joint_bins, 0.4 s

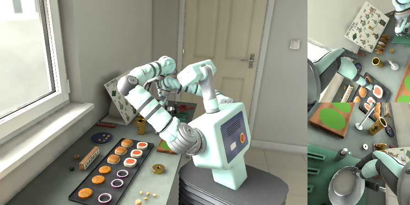R joints 85 66 -48 84 135 -110 -12, 592 -262 857, -3 -32 -95, 8 94 -32, 0, tips 12 34 104, 17 44 105, 3 44 105. L joints 146 53 -76 108 133 -114 125, 468 15 1086, 0 0 -100, -100 0 0, 81, tips 13 10 103, 18 -89 104, 3 -90 105. Torso joints 107. Base. Camera -367 996 1531, 60 -71 -36, -76 -65 1

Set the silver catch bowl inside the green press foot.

126 127 127 128 124 130 127 1 128 128 128 128 128 128 128 128 128 128 128 128 128 128 128 128 255 128 128 128 128 128 128 128 128 128 128 128 128 128
